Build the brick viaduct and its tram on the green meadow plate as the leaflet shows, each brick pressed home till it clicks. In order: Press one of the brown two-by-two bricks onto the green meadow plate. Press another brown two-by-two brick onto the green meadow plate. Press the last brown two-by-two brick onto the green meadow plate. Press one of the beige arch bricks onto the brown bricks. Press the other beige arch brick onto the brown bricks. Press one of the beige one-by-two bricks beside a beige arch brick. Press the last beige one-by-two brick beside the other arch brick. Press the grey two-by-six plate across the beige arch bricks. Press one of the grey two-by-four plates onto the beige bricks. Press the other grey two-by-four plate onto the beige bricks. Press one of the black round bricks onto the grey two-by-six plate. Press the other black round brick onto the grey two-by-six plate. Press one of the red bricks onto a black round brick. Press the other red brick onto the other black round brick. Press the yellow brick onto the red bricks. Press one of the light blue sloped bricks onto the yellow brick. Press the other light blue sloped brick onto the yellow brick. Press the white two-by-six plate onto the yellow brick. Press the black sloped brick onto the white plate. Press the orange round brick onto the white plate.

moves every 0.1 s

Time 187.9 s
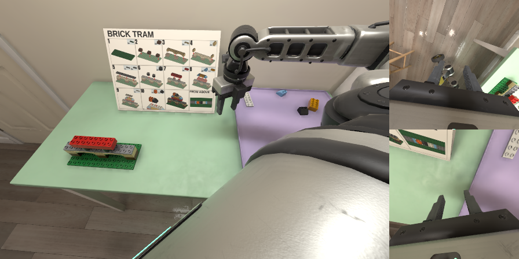C553 R531594342500600500593500538046e596533319 L383577220500600500486500599046e400524149 E463553

R553505515500514499500
R553505515500514500500
R554505514500514500500
R554505514500514500500e515487472
R553505515500515500500
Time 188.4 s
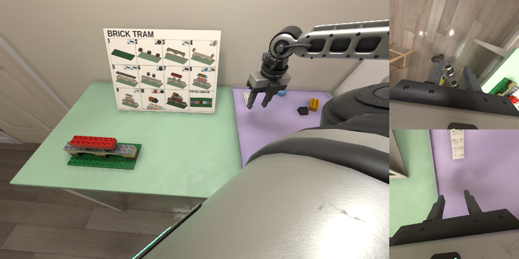C553 R560597350500600500599500512046e608522301 L383577220500600500486500599046e400524149 E463553

R553506515500515500500
R554506514500514499500
R553506514500514499500
R553506515500514500500e503499493
R553506515500515500500e502502496
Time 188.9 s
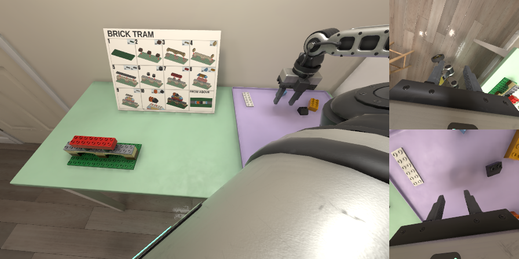C553 R589601358499600500599500484046e611519294 L383577220500600500486500599046e400524149 E463553

R553505515500515500500e500502501
R553506514500514499500e499505504
R553506515501514499500
R552506514501514499500
R550505514500514499500
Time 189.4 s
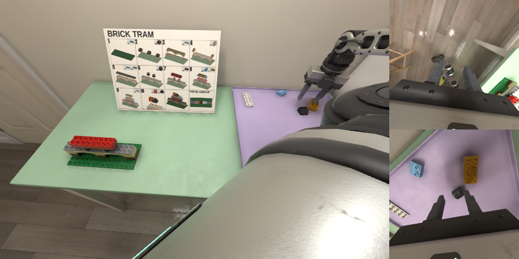C553 R618604365500600500591500458046e610522297 L383577220500600500486500599046e400524149 E463553

R544504512500512500500
R535504510500509500500
R523503506500506499500
R509501503
hold
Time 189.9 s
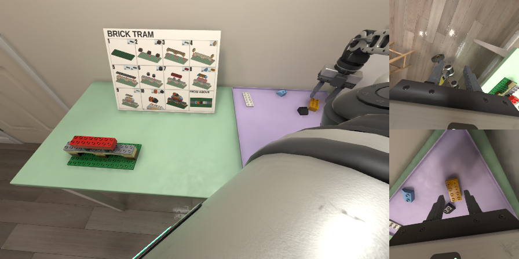C553 R631605369500600500585500447046e606527305 L383577220500600500486500599046e400524149 E463553

hold
hold
hold
R500508500500499500500
R501516500
R500519501
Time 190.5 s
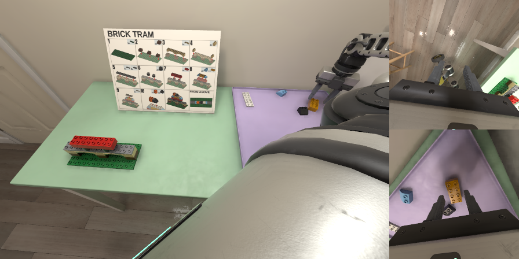C553 R631608369500600500585500448046e606528307 L383577220500600500486500599046e400524149 E463553

R500517500
R500513500
R501508500
hold
hold
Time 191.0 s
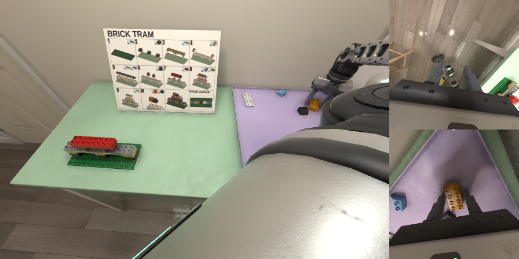C553 R631614369500600500585500448046e604529309 L383577220500600500486500599046e400524149 E463553

hold
R500500500500499500460
R499500500500499500460
R500500500500500500465
hold
R499492500
